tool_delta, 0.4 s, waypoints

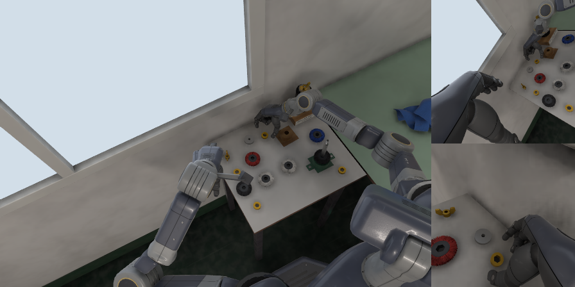R 59 1201 706, -24 93 -29, -77 0 64, 39, tips 15 9 124, 15 83 125, 6 43 74, -9 40 66, -21 39 60. L -94 908 407, 0 100 0, -7 0 -100, 96, tips 15 12 123, 21 -106 124, 4 -106 125, -13 -107 122, -28 -104 102. Base. Camera 1247, -10 87 48, 99 11 0

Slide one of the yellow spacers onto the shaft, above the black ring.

R493500516500500500491t500505500i500492500m500500500l500500500 L500500500500500501500 B500501500
